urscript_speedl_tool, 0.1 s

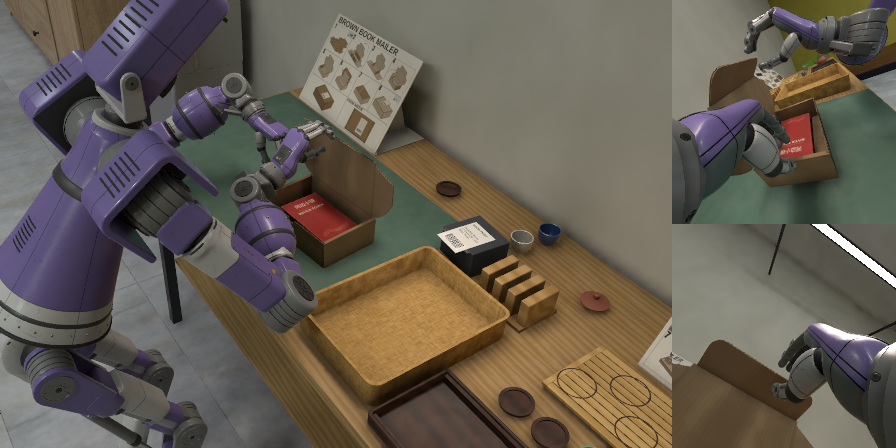R -1 823 1397, 76 21 61, 16 -98 14, 27, tips 15 26 124, 21 67 125, 4 69 125, -12 68 122. L -116 966 1502, 16 94 -31, -80 30 52, 26, tips 15 -26 125, 21 -67 126, 4 -67 125, -12 -68 122. Base. Camera 1894, 2 60 80, 100 -4 0

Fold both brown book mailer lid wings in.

speedl(in_tool([-0.086, -0.067, -0.016, 0.62, 0.00, -0.21]), a=5) # right
rq_move(183) # right
set_thumb([0.000, 0.000, 0.000]) # right
set_index([0.001, 0.001, 0.010]) # right
set_middle([0.000, 0.000, 0.000]) # right
set_ring([0.000, 0.000, 0.000]) # right
speedl(in_tool([-0.015, 0.008, -0.064, 0.31, 0.22, -0.56]), a=5) # left
rq_move(185) # left
set_thumb([0.000, 0.000, 0.000]) # left
set_index([0.000, 0.000, 0.000]) # left
set_middle([0.000, 0.000, 0.000]) # left
set_ring([0.000, 0.000, 0.000]) # left
set_base([0.000, 0.000, 0.00])
